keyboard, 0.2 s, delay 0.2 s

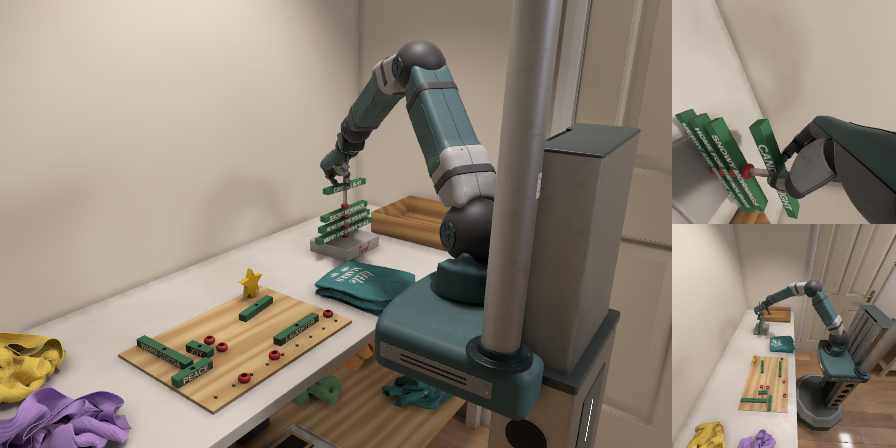R 15 417 1529, 30 86 40, -80 0 59, 7, tips 15 32 124, 15 62 125, 7 45 63. Base. Camera 1371, 0 33 94, 100 0 0

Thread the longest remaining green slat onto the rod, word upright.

> f12 x7
